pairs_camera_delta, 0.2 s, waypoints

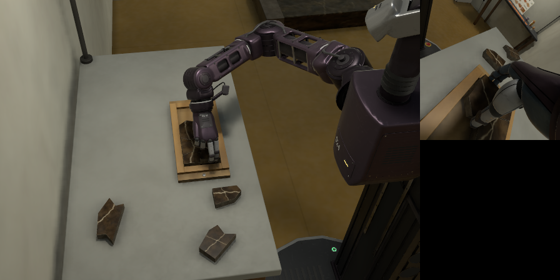R -1 25 1322, -3 68 73, 25 71 -65, 68, tips 12 -3 105, 20 78 105, 5 77 105, -9 36 47, -18 35 43. Base. Camera 1034, 0 -68 -74

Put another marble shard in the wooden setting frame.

position x=+0 y=+4 z=+4 grip=-14 thumb thumb_x=+1 thumb_y=+21 thumb_z=+2 index index_x=-1 index_y=-11 index_z=+0 middle middle_x=+0 middle_y=-10 middle_z=-1 ring ring_x=+1 ring_y=-1 ring_z=+1 little little_x=+1 little_y=-1 little_z=+0 | base forward=+1 left=+0 turn_left=+0.0
